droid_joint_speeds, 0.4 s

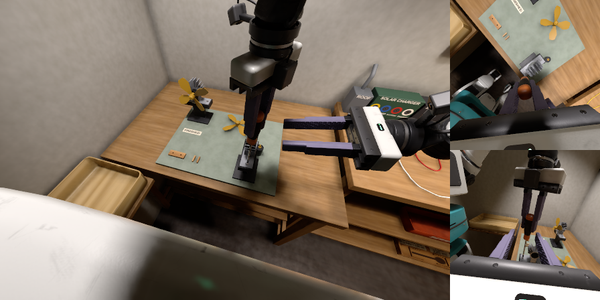R joints 50 60 -53 112 -41 50 -68, 409 -55 293, -1 97 -23, 100 1 0, 56. L joints 140 5 -130 93 -35 66 116, 421 22 285, 0 -1 -100, 86 -51 0, 28. Torso joints 394. Base. Head 15 53. Camera 141 19 554, 58 16 -80, 26 -97 0

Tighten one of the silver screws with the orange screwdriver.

[0.00, 0.00, 0.00, 0.00, 0.00, 0.00, 0.00, 0.56, -0.28, 0.18, 0.33, 0.02, -0.42, 0.18, -1.18, 0.85, 0.000, 0.000, 0.000, 0.000, 0.00, 0.00]
